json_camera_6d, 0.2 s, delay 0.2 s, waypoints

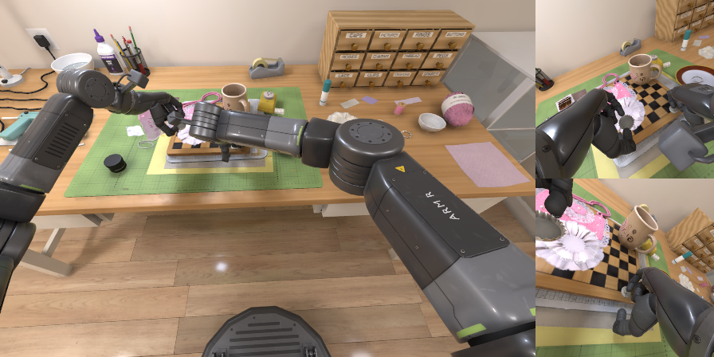R -108 -82 671, -1 59 81, 29 -77 57, 22, tips 17 21 106, 17 73 107, 6 43 74, -10 40 66, -21 39 60. L -245 -145 614, 40 58 71, -12 80 -59, 15, tips 17 -25 106, 17 -66 108, 6 -43 71, -10 -41 62, -21 -39 56. Camera 516, 1 -59 -80
{"right": {"position": [-0.108, -0.082, 0.671], "rotation": [-0.957, -0.238, 0.165, 0.290, -0.769, 0.569], "gripper": 0.022, "thumb": [0.017, 0.021, 0.106], "index": [0.017, 0.073, 0.107], "middle": [0.006, 0.043, 0.074], "ring": [-0.010, 0.040, 0.066], "little": [-0.021, 0.039, 0.060]}, "left": {"position": [-0.245, -0.145, 0.614], "rotation": [0.910, -0.147, -0.387, -0.120, 0.800, -0.588], "gripper": 0.015, "thumb": [0.017, -0.025, 0.106], "index": [0.017, -0.066, 0.108], "middle": [0.006, -0.043, 0.071], "ring": [-0.010, -0.041, 0.062], "little": [-0.021, -0.039, 0.056]}}

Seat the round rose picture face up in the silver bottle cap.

{"right": {"position": [-0.105, -0.082, 0.671], "rotation": [-0.945, -0.267, 0.189, 0.327, -0.759, 0.562], "gripper": 0.021, "thumb": [0.017, 0.021, 0.106], "index": [0.016, 0.073, 0.107], "middle": [0.006, 0.043, 0.074], "ring": [-0.010, 0.040, 0.066], "little": [-0.021, 0.039, 0.060]}, "left": {"position": [-0.245, -0.145, 0.614], "rotation": [0.910, -0.147, -0.387, -0.120, 0.800, -0.588], "gripper": 0.015, "thumb": [0.017, -0.025, 0.106], "index": [0.017, -0.064, 0.108], "middle": [0.006, -0.043, 0.071], "ring": [-0.010, -0.040, 0.063], "little": [-0.021, -0.039, 0.058]}}
